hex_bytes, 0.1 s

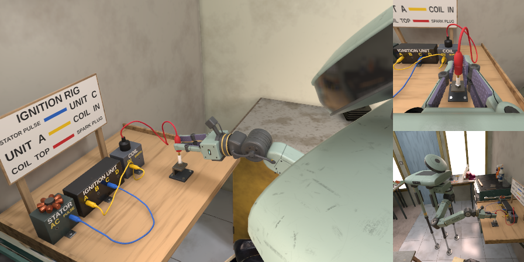R -78 525 850, -85 23 47, 48 -1 88, 18. Camera 648, -3 49 87, 100 6 0

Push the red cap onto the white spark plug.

7B88028108027F4807FF6
